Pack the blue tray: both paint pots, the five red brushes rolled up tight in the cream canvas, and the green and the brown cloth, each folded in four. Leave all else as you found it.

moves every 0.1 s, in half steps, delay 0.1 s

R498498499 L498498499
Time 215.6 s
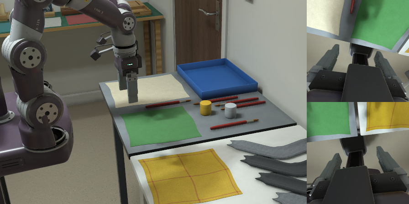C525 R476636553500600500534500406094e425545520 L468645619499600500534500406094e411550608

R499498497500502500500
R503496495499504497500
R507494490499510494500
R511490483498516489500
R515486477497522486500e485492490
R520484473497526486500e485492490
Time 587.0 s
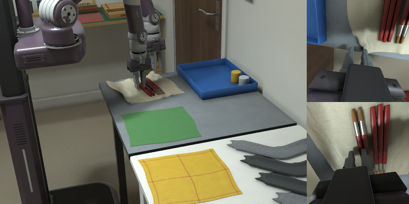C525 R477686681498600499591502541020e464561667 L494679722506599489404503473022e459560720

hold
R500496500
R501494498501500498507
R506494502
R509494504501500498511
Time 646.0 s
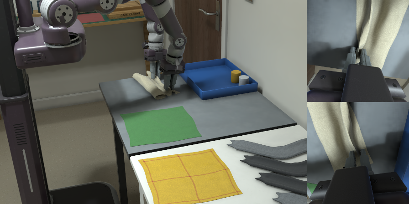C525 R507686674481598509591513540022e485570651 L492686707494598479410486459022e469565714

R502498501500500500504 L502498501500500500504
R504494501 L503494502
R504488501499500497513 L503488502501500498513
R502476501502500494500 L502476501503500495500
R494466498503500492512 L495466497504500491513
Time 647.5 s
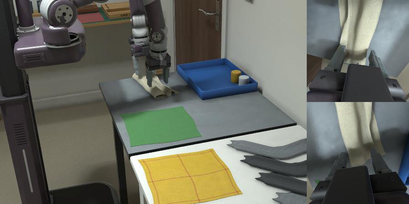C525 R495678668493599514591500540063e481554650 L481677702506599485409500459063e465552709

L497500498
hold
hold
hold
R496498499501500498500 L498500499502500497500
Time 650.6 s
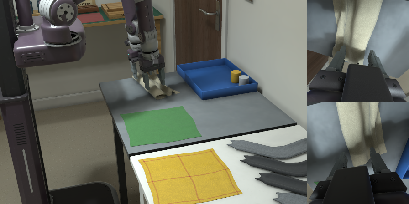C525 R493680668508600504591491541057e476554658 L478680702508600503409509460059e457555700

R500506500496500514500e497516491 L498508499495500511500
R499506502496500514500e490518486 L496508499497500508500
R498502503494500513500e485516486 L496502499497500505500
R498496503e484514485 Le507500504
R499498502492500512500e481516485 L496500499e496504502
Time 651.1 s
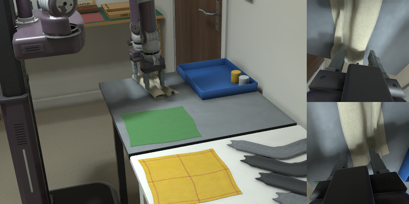C525 R493682668504600504591494541057e479555658 L478682702500600500409500459059e468555701

Re479512484 Le492500502
Re481514485 Le492502502
Re481514485 Le493502503
Re481514485 Le493502503
Re481514485 Le493502503
Re481514485 Le493502503
R497498498500500500500 L497498501500500500500
hold
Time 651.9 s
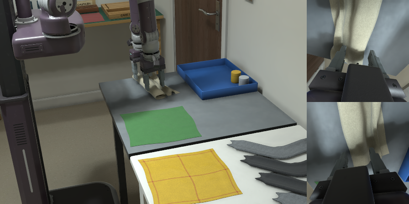C525 R493681668504600504591494541057e479555658 L478681702501600500409501459059e467555701

R501498498498500499500
R505500496 L497500498
R506500494497500498500
R506498494497500498500
R506496494496500499500
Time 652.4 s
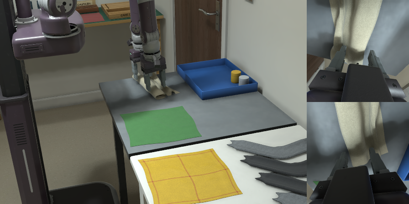C525 R494682667506600502591493541057e479555658 L478682702501600500409501459059e468555701

R503496495494502501500
R501498496493502503500
R497498498496500507500
R493498500497500508500
R491496503498500511500
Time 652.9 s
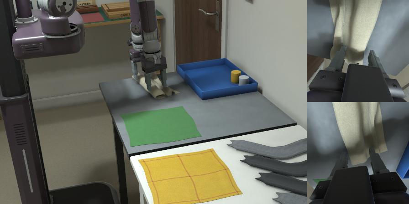C525 R495681667506600499591495541057e479555659 L478682702501600500409501459059e468555701

R490498505501500510500
R490498508503500509500
R492498505
hold
R497498501
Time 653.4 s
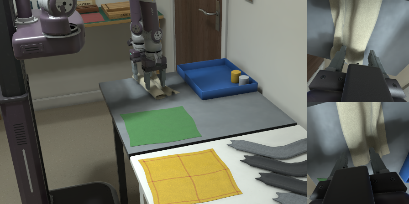C525 R493681668500600500591500541057e479555659 L478682702501600500409501459059e468555701

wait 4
L496498499
hold
hold
hold
Re499502494 Le504502501
Re498502496 Le504502501
Re498502496 L496498499e502502501
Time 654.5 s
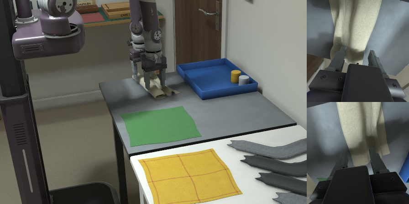C525 R493681668500600500591500541057e478556658 L478682702501600500409501459059e468555701

Re498500496 Le502500501
Re498502496 Le500502500
Re498502496 Le500502500
Re498502496 Le497502501
Re498504496 Le497502501
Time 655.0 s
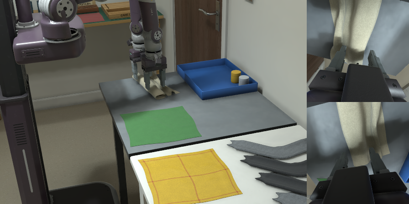C525 R493681668500600500591500541057e478556658 L478681702501600500409501459059e467555701

hold
hold
Re494504494 Le492504502
Re494504494 Le492504502
Re494504494 Le492504502
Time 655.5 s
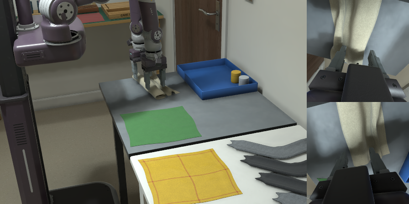C525 R493681668500600500591500541057e477556658 L478681702501600500409501459059e467555701

Le492502502
Le492504502
Le492504502
Le492504502
Le492504502
Le492504502
Le492504502
Le492504502
Le492504502
Le492504502
Le492502502
Le492504502
Le492504502
Le492504502
Le492504502
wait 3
R498500499
R498502499 L497502501
R498506499 L497506501
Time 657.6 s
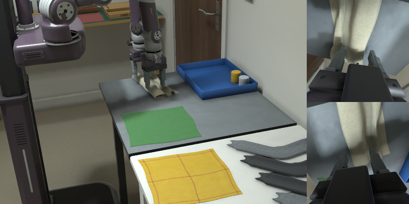C525 R493681668500600500591500541057e477556658 L478681702501600500409501459059e467555701

R500508500 L498508499
R500510500 L498510499
R498510499 L497510501500500500497
R498510499 L496510499
R497510501 L497510501
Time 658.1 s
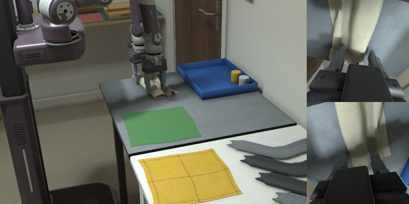C525 R494684668500600500591500541057e478559658 L478684702501600500409501459057e468558701

R497512501 L497510501
R498512499 L497510501
R500510500 L498510499
R500508500 L498508499
R498506499 L498506499
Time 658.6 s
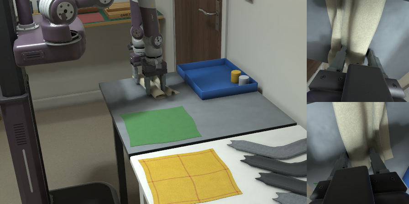C525 R494687668500600500591500541057e479562659 L479687702500600500409500459056e469560701

R498504499
hold
L497500501
hold
hold
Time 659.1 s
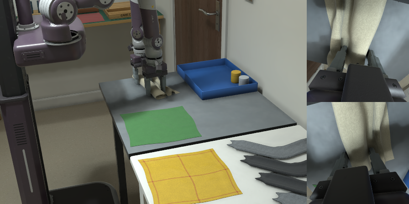C525 R494688668500600500591500541057e479563659 L479688702500600500409500459056e469561701

hold
R498498499500500500497 L496498499500500500497
hold
R498498499500500500497
L498500499500500500497
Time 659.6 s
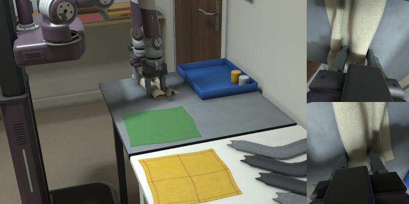C525 R494688668500600500591500541051e479562659 L478688702500600500409500459054e469561701

R498498499500500500497
L497500501500500500497
R500500500500500500497
L496498499500500500497
R497498501
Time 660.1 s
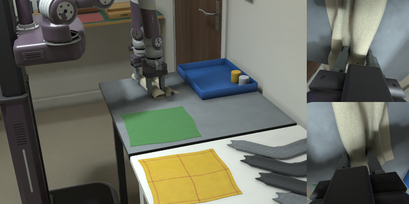C525 R494688668500600500591500541045e479563658 L479688702500600500409500459045e469561701

hold
hold
R498498499501500498497 L497500498500500500497
R498498499501500498508 L498500499500500500496
R498500499500500500500
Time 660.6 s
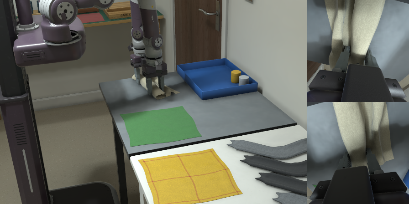C525 R494688668500600500591500541043e479562659 L479688702500600500409500459041e469561701

R498500499500500500497 L496498499
hold
R498498499
R498498499500500500497 L497500501500500500497
L497500501500500500508
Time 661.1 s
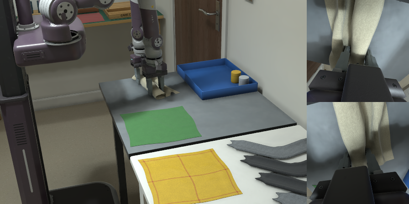C525 R494688668500600500591500541038e479562659 L479688702500600500409500459039e469561701

hold
hold
R498498499500500500497 L496500499500500500497
R498498499500500500496 L496500499500500500508
hold
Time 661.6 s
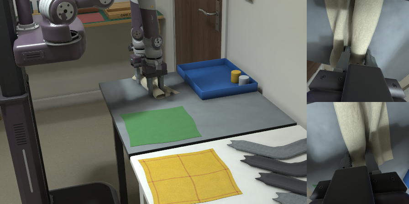C525 R494688668500600500591500541035e479562658 L479688702500600500409500460038e469561701

L498500499500500500508
hold
hold
R498500499500500500497
R498500499500500500496
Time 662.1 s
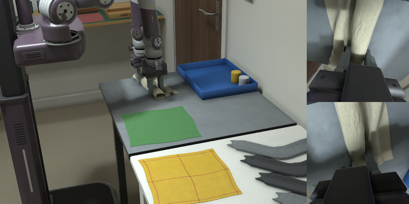C525 R494688668500600500591500541034e479562658 L479688702500600500409500460037e469561701

R497500501500500500508 L496500499
hold
hold
hold
hold
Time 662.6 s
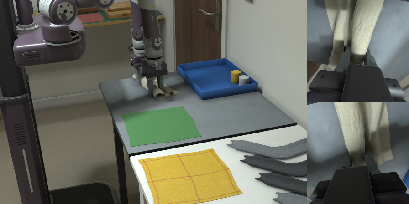C525 R494688668501600500591499541034e479562659 L479688702500600500409500460037e469561701

hold
hold
hold
hold
hold
hold
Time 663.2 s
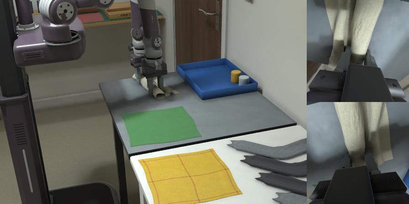C525 R494688668501600500591499541034e479562659 L479688702500600500409500460037e469561701

R498498499 L497498501
hold
R498496499 L497496501
R500492500 L497492501
R500490500499498502500 L497490501
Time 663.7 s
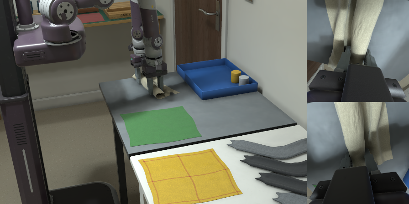C525 R494687668500600500591500541034e479562658 L479687702500600500409500460037e469560701

R498490499 L496490499
R500492500 L497492498
R500492500 L498492499
R500492500500500500508
L497496501
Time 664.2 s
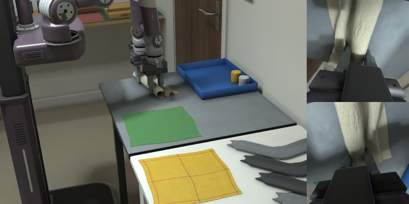C525 R494686668500600500591501541033e478560658 L479685702500600500409500460037e468559701

hold
R498498499500500500497
L497498498
R498498499500500500497
L497498501500500500500
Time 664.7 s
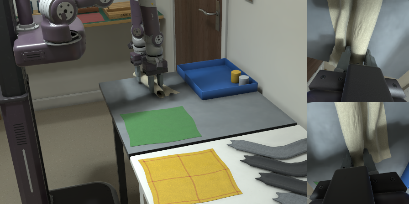C525 R494685668499600500591501541026e478560658 L479685702500600500409500459036e468558701

L497498501500500500497
hold
L497500498500500500497
hold
L498500499500500500497
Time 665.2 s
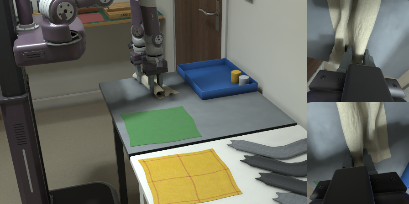C525 R494685668499600500591501541026e478560658 L479685702500600500409500459031e468558701

hold
hold
hold
R498498499500500500508 L496498499500500500506
hold
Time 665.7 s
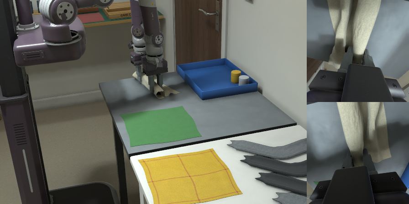C525 R494685668499600500591501541034e478560658 L479685702500600500409500459034e468559701

hold
L498500499
hold
hold
hold
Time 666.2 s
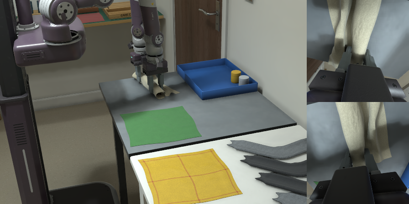C525 R494685668499600500591501541034e478560658 L479685702500600500409500459034e468559701

hold
hold
hold
hold
hold
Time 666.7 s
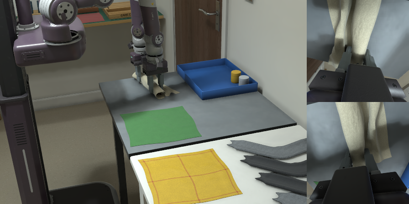C525 R494685668499600500591501541034e478560658 L479685702500600500409500459034e468559701

hold
hold
hold
hold
hold
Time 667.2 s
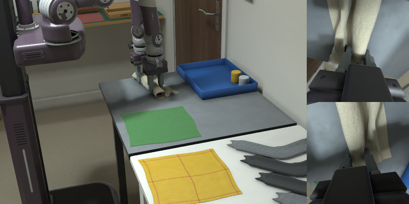C525 R494685668499600500591501541034e478560658 L479685702500600500409500459034e468559701

hold
hold
hold
hold
hold
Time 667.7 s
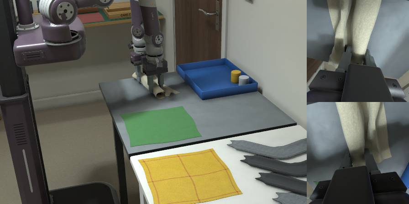C525 R494685668499600500591501541034e478560658 L479685702500600500409500459034e468559701

hold
hold
hold
hold
hold
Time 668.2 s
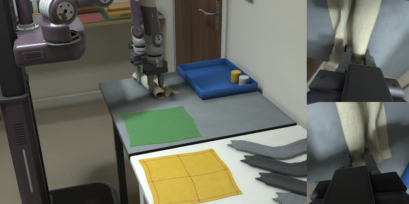C525 R494685668499600500591501541034e478560658 L479685702500600500409500459034e468559701

hold
R498498499500500500497
R498498499500500500490
hold
R497500501500500500509
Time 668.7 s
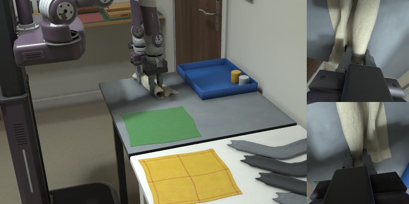C525 R494685668499600499591501541025e478560658 L479685702500600500409500459034e468559701

hold
R498498499
hold
hold
R498498499500500500510 L497498501500500500510
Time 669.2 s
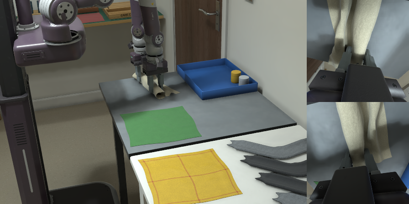C525 R494685668499600499591501541034e479560658 L479685702500600500409500459034e468559701

hold
hold
hold
R498500499501500498504 L497498498500500500504
L496498499
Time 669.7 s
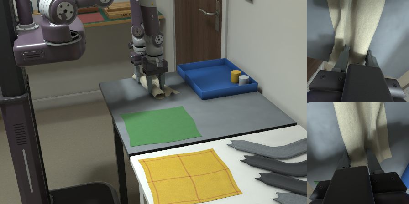C525 R494685668499600500591501541048e479560658 L479685702500600500409500459048e468559701

R499498494501500498506 L495498504500500500506
R503498488 L492500512
R505498482500502500503 L489500517500500500503
R507498478 L487498520
R508498477 L485498523
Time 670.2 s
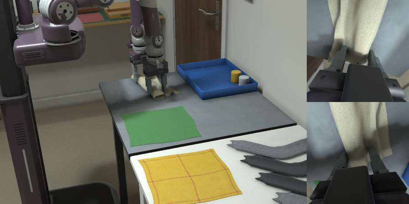C525 R495685665500600500591500541057e480560656 L477685705500600500409500459057e468558704

R509500475 L484500525
R507500474 L484500525
R506500476 L487500523
R506498480 L488500518
R504498486 L492498512
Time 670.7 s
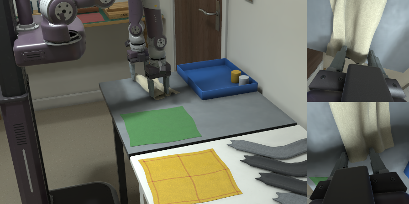C525 R498686659500600500591500541057e483560651 L474686711500600499409500459057e468558710

R504498491 L497498508
L498498503
hold
hold
hold
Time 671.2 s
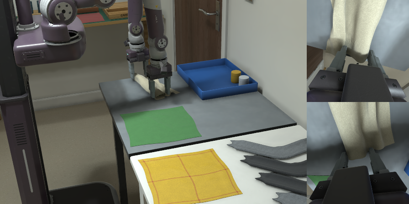C525 R498686658500600500591500541057e483560650 L473685712500600500409500459057e468558711

R497500498 L497500501
R495502497 L497502501
R494504498501498498500 L497504498
R494504498 L495504497
R494506498 L497506498500498500500
R497508498 L496508499
